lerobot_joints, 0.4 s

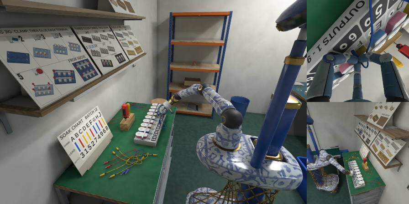R joints 68 76 27 54 27 46 -104, 578 -448 69, 68 22 -69, 63 30 72, 2, tips 0 -8 130, 10 4 133, -7 2 134. Torso joints 589. Base. Camera 305 870 837, 21 -87 -43, -97 -24 0
{"j1.pos": 67.6, "j2.pos": 76.0, "j3.pos": 27.4, "j4.pos": 54.4, "j5.pos": 26.6, "j6.pos": 45.8, "j7.pos": -103.7, "grip.pos": 1, "thumb_x.pos": 0.0, "thumb_y.pos": -8.5, "thumb_z.pos": 130.4, "index_x.pos": 9.6, "index_y.pos": 3.9, "index_z.pos": 133.0, "middle_x.pos": -7.0, "middle_y.pos": 2.4, "middle_z.pos": 133.7, "t1.pos": 589.0, "forward.pos": 0.0, "left.pos": 0.0, "turn_left.pos": 0.0}

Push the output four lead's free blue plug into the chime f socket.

{"j1.pos": 67.7, "j2.pos": 76.0, "j3.pos": 27.4, "j4.pos": 54.5, "j5.pos": 26.6, "j6.pos": 45.8, "j7.pos": -103.8, "grip.pos": 9, "thumb_x.pos": 0.0, "thumb_y.pos": -17.3, "thumb_z.pos": 132.7, "index_x.pos": 14.1, "index_y.pos": 8.1, "index_z.pos": 132.1, "middle_x.pos": -13.7, "middle_y.pos": 8.2, "middle_z.pos": 132.2, "t1.pos": 589.2, "forward.pos": 0.0, "left.pos": 0.0, "turn_left.pos": 0.0}
